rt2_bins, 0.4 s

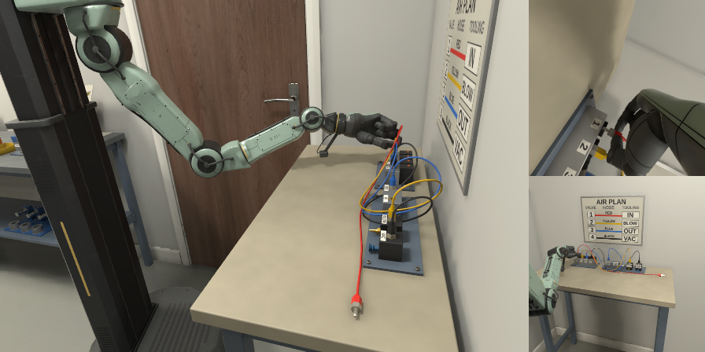R 870 20 79, 70 -67 -24, 69 72 0, 0, tips 22 42 128, 25 68 131, 8 54 76, -14 51 68. Camera 574 -934 411, -10 91 -39, 99 7 -9

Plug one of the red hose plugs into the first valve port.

0 127 128 123 128 128 128 255 128 128 128 128 128 128 128 128 128 128 128 128
